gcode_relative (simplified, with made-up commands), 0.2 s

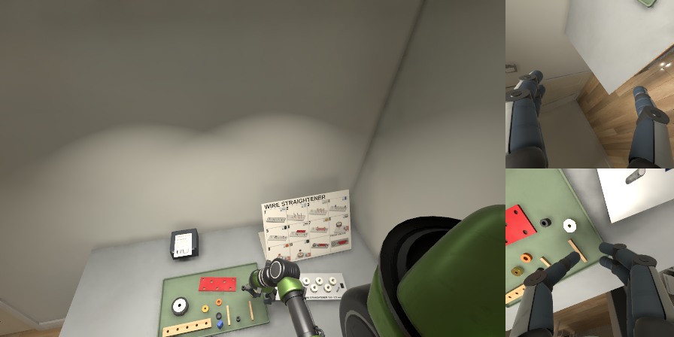R 423 -269 894, 0 0 -100, -73 -69 0, 27, tips 0 -23 146, 12 22 147, -12 21 147. L 401 278 1104, 73 12 -67, -66 -12 -74, 126, tips 0 75 145, 12 -74 147, -12 -74 147. Base. Camera 105 -43 1838, 67 -39 -63, -51 -86 0

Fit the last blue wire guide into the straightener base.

T1 G91 G1 X0.9 Y5.3 Z-0.9 A-0.1 B0.0 C2.2 S27.3
